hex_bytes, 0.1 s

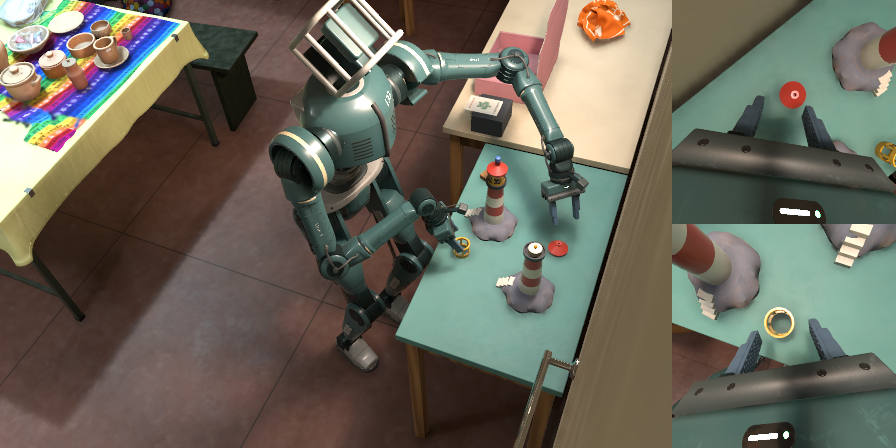R 146 1628 1248, 44 90 3, 8 0 -100, 67. L 461 1599 1271, 10 91 -41, -97 0 -24, 54. Base. Camera 1713, -10 77 63, 99 13 0

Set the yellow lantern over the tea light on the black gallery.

8007EF81380080080064A800800800800800800825800800800
